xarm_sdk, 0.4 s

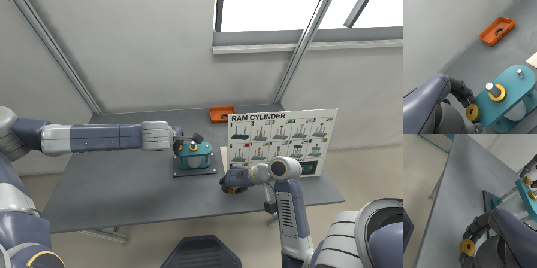R 315 -143 52, 0 0 -100, 33 94 0, 20, tips 15 29 124, 24 64 125, 6 64 125, -10 43 56, -22 42 51. L 463 53 154, -1 -1 -100, -99 14 1, 34, tips 15 -22 124, 24 -71 125, 7 -71 125, -10 -40 66, -22 -39 60. Base. Head -5 50. Camera 109 -5 650, 64 -6 -77, -9 -100 0
right.set_servo_cartesian([314.9, -142.6, 52.2, -180.0, 0.2, 160.5])
right.set_gripper_position(178)
right.move_thumb(14.6, 29.2, 123.6)
right.move_index(23.5, 64.3, 124.7)
right.move_middle(6.0, 64.4, 124.8)
right.move_ring(-10.1, 43.1, 55.7)
right.move_little(-21.8, 41.8, 51.3)
left.set_servo_cartesian([462.6, 53.2, 153.8, 179.7, -0.5, -98.0])
left.set_gripper_position(300)
left.move_thumb(15.2, -22.3, 124.1)
left.move_index(23.6, -71.4, 124.9)
left.move_middle(6.6, -71.0, 124.9)
left.move_ring(-9.8, -40.2, 65.9)
left.move_little(-21.5, -39.1, 59.6)
base.move(0.0, 0.0, 0.0)
head.move(-4.9, 49.9)

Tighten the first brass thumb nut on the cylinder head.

right.set_servo_cartesian([315.0, -143.5, 51.9, -180.0, 0.2, 160.5])
right.set_gripper_position(48)
right.move_thumb(15.2, 44.9, 119.0)
right.move_index(22.8, 56.3, 122.9)
right.move_middle(5.9, 56.0, 122.6)
right.move_ring(-10.2, 43.4, 55.5)
right.move_little(-21.4, 41.7, 51.3)
left.set_servo_cartesian([463.2, 52.2, 153.8, 179.6, 0.2, -45.3])
left.set_gripper_position(301)
left.move_thumb(15.3, -22.1, 124.1)
left.move_index(23.6, -71.5, 124.9)
left.move_middle(6.6, -71.2, 125.0)
left.move_ring(-9.9, -40.2, 65.5)
left.move_little(-21.3, -39.2, 59.7)
base.move(0.1, -0.1, 0.0)
